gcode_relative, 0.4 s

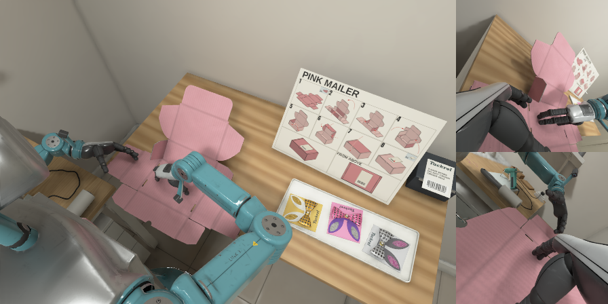R 405 55 15, 1 3 -100, 0 100 3, 96, tips 15 -13 122, 21 106 124, 4 107 125. L 373 226 83, -18 -98 -11, -90 12 43, 96, tips 15 12 123, 22 -106 124, 4 -106 125. Base. Camera 141 -369 873, 46 31 -83, 49 -87 -6

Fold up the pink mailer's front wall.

T1 G91 G1 X0.0 Y0.0 Z0.0 A0.0 B0.0 C0.0 S88.8
T1 M100 (middle) 0.8 -1.0 1.2
T2 G91 G1 X-27.2 Y18.9 Z14.5 A-3.9 B14.7 C6.6 S96.0
